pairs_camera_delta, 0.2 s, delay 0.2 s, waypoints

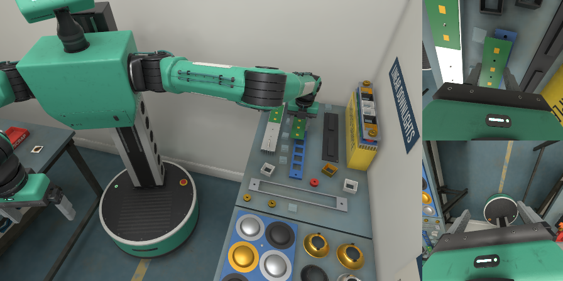R -369 165 592, 6 69 72, -100 6 2, 110. L 364 -60 1118, 7 70 71, 95 17 -26, 51. Base. Camera 1633, -6 -69 -72

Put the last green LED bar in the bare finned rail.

R: position x=+0 y=+0 z=+0 rotation rx=-0.1 ry=+0.1 rz=-0.1 | L: position x=-47 y=+13 z=-8 rotation rx=-0.3 ry=-0.7 rz=+0.5 grip=-3 | base forward=+0 left=+0 turn_left=+0.0
